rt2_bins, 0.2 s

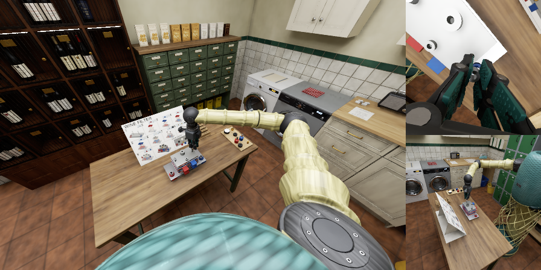R 667 -194 168, 0 -1 -100, 67 -74 1, 13. Base. Camera 127 -31 811, 66 -27 -70, -38 -92 0

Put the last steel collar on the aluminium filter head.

0 130 136 126 128 128 128 255 128 128 128
